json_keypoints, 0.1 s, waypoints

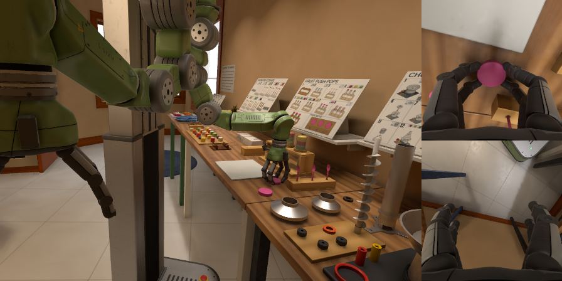R 67 -603 238, 0 0 -100, 71 70 0, 126, tips 18 -74 147, 18 74 147, -18 74 147, -18 -74 147. L 427 171 14, 0 0 -100, 76 65 0, 36, tips 19 26 146, 18 -27 146, -18 -26 146, -18 25 146. Base. Camera 317 -829 415, -17 95 -24, 98 19 5
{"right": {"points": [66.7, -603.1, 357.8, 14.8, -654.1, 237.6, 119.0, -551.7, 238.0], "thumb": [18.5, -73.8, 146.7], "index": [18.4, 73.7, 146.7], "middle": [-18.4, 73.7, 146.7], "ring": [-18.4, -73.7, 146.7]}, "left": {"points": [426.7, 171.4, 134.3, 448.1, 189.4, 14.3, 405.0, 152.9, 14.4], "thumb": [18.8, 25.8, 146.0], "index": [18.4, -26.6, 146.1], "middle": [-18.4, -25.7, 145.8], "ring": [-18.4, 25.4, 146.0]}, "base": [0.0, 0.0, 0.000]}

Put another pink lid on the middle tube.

{"right": {"points": [66.9, -602.8, 357.9, 15.5, -654.4, 237.8, 118.9, -551.2, 238.0], "index": [18.4, 73.6, 146.7], "middle": [-18.4, 73.6, 146.7]}, "left": {"points": [427.2, 171.6, 133.7, 442.6, 184.6, 13.6, 411.5, 158.3, 13.7], "thumb": [18.2, 4.9, 137.6], "index": [18.4, 5.4, 133.0], "middle": [-18.4, 4.1, 133.6], "ring": [-18.4, -5.5, 132.9]}, "base": [0.2, -0.7, -0.001]}
